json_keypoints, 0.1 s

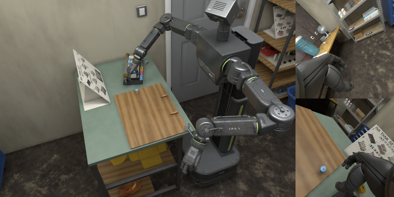R 499 -355 113, -1 -1 -100, 96 29 -1, 44, tips 12 11 104, 20 67 105, 5 68 105, -9 34 56, -18 34 49. L 472 487 231, 0 0 -100, -82 -57 0, 39, tips 13 -13 105, 20 -65 106, 6 -65 105, -9 -34 56, -18 -33 50. Base. Camera 733 930 1127, -18 -70 -69, -95 31 -7
{"right": {"points": [499.6, -354.1, 233.0, 468.1, -364.1, 113.3, 529.2, -345.3, 112.7], "thumb": [12.1, 10.8, 103.9], "index": [20.1, 67.2, 105.3], "middle": [5.2, 67.6, 105.2], "ring": [-8.6, 33.6, 55.7], "little": [-18.4, 33.5, 49.2]}, "left": {"points": [471.8, 486.6, 350.6, 447.4, 470.3, 230.5, 496.2, 503.8, 230.6], "thumb": [13.1, -13.3, 104.6], "index": [19.8, -65.1, 105.8], "middle": [5.7, -65.2, 105.3], "ring": [-8.7, -33.5, 55.8], "little": [-17.6, -33.1, 49.9]}, "base": [0.0, 0.0, 0.000]}

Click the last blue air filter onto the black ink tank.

{"right": {"points": [501.0, -313.2, 192.0, 470.2, -321.2, 72.0, 531.8, -304.2, 72.0], "thumb": [12.2, 10.9, 103.9], "index": [20.5, 67.6, 105.1], "middle": [5.0, 67.4, 105.0], "ring": [-8.6, 33.5, 55.7], "little": [-18.1, 33.7, 48.4]}, "left": {"points": [471.5, 486.8, 350.6, 447.0, 470.2, 230.6, 496.0, 503.9, 230.7], "thumb": [13.2, -13.4, 104.6], "index": [19.8, -64.9, 105.8], "middle": [5.8, -65.9, 105.4], "ring": [-8.7, -33.4, 55.7], "little": [-18.0, -33.2, 49.2]}, "base": [-0.1, 0.0, 0.000]}
